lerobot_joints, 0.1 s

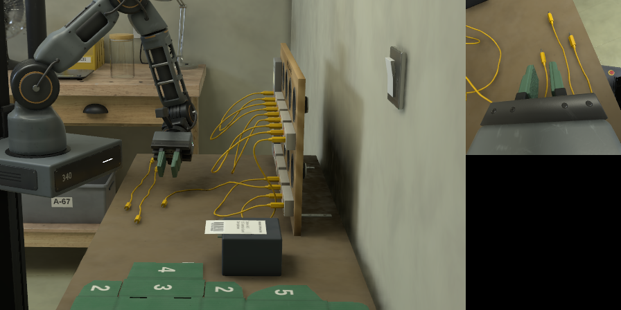R joints -42 40 123 -58 66 -16, 376 89 73, 26 -81 -52, -95 -30 -1, 23. Torso joints 504. Base. Camera 1282 -1488 568, -41 88 -25, 91 42 1
{"j1.pos": -42.1, "j2.pos": 40.3, "j3.pos": 123.1, "j4.pos": -58.0, "j5.pos": 66.4, "j6.pos": -16.1, "grip.pos": 24, "t1.pos": 503.6, "forward.pos": 0.0, "left.pos": 0.0, "turn_left.pos": 0.0}

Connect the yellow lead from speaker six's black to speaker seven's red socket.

{"j1.pos": -41.7, "j2.pos": 40.9, "j3.pos": 124.2, "j4.pos": -61.3, "j5.pos": 65.4, "j6.pos": -16.0, "grip.pos": 24, "t1.pos": 503.6, "forward.pos": 0.1, "left.pos": 0.0, "turn_left.pos": 0.0}
